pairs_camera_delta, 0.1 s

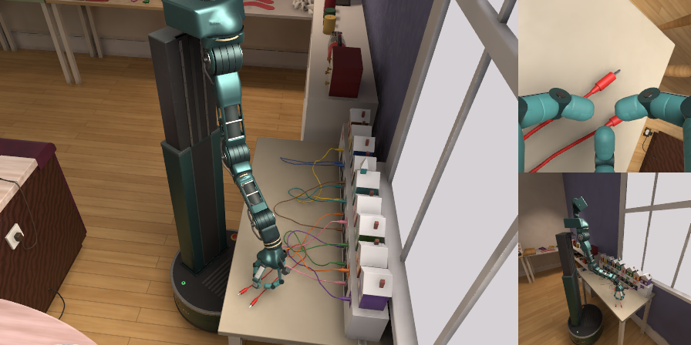R 3 391 1429, -34 91 22, -94 -33 -8, 22, tips 0 -19 137, 16 10 137, -17 10 137. Base. Camera 1309, 2 -74 -67

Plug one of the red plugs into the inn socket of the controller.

position x=-4 y=+8 z=-1 rotation rx=+0.0 ry=+0.4 rz=+0.3 grip=+1 thumb thumb_x=+0 thumb_y=+0 thumb_z=+0 index index_x=+0 index_y=+0 index_z=+0 middle middle_x=+0 middle_y=+0 middle_z=+0 | base forward=+0 left=+0 turn_left=+0.0
